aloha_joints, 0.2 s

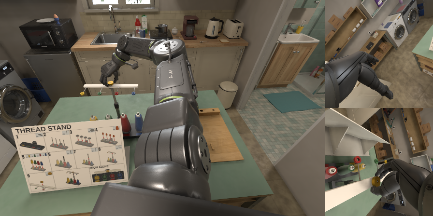R joints -27 96 11 52 144 -63 -105, 428 -674 312, 26 -23 -94, 67 74 0, 29, tips 13 18 105, 20 60 105, 5 60 106, -8 34 55, -18 33 50. L joints -19 138 54 114 109 -71 61, 447 158 581, 0 0 -100, -100 0 0, 81, tips 13 10 103, 18 -89 104, 3 -90 105, -11 -90 102, -24 -88 86. Torso joints 928. Base. Head -80 42. Camera 67 -84 725, 13 -73 -67, -98 -17 0
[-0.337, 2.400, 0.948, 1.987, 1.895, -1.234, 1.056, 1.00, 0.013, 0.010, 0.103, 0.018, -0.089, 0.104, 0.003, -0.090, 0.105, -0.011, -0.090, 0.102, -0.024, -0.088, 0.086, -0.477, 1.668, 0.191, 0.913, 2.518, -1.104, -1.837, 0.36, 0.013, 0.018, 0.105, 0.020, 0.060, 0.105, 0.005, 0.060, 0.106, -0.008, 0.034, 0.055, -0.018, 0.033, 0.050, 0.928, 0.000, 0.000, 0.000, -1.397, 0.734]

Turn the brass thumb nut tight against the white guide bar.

[-0.336, 2.400, 0.948, 1.987, 1.895, -1.234, 1.057, 1.00, 0.013, 0.010, 0.103, 0.018, -0.089, 0.104, 0.003, -0.090, 0.105, -0.011, -0.090, 0.102, -0.024, -0.088, 0.086, -0.454, 1.659, 0.184, 0.920, 2.497, -1.101, -1.821, 0.26, 0.013, 0.022, 0.105, 0.020, 0.057, 0.105, 0.006, 0.057, 0.106, -0.008, 0.034, 0.055, -0.018, 0.033, 0.049, 0.928, 0.000, 0.000, 0.000, -1.397, 0.734]
